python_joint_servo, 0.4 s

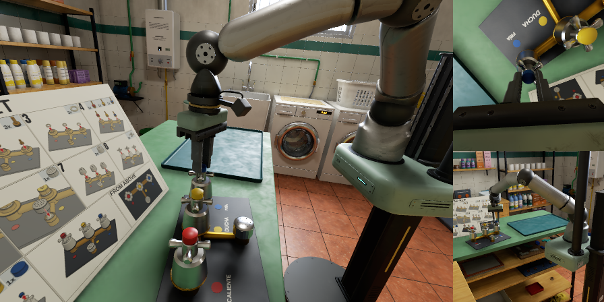R joints -48 51 -45 80 37 64 31, 607 229 993, 1 0 -100, 54 84 1, 22. Torso joints 571. Base. Camera 578 654 1210, -5 -92 -39, -100 2 8
arm.servo_j([-0.845, 0.883, -0.783, 1.390, 0.652, 1.125, 0.544])
arm.gripper.move(0.022)
torso.move(0.571)
base.move(0.000, 0.000, 0.000)

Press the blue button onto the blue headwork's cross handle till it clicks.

arm.servo_j([-0.846, 0.882, -0.785, 1.390, 0.649, 1.129, 0.544])
arm.gripper.move(0.032)
